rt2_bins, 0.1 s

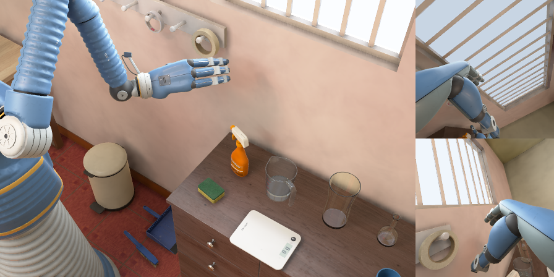R 670 -458 471, 87 -21 -44, 9 -82 57, 140, tips 26 -8 198, 37 157 200, 7 158 200, -22 159 194. L 596 27 783, -1 -100 -2, -100 1 0, 154, tips 26 17 196, 37 -167 198, 7 -168 200, -22 -169 194. Camera -412 -1279 1595, 54 41 -74, 58 -81 -2

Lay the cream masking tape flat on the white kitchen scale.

0 135 142 130 127 135 118 23 128 128 128 128 128 128 128 128 128 128 128 128 128 128 128 128 128 128 0 128 128 128 128 128 128 128 128 128 128 128 128
